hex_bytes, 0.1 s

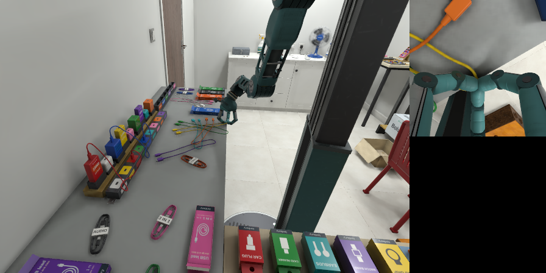R 136 579 1074, -1 100 0, 94 0 33, 0, tips 0 -8 136, 7 4 137, -7 4 136. Base. Camera 580, 1 53 85, 100 -1 0

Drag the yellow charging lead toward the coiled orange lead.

7F78D67DE800800800FFF800800800800800800800800800800800800
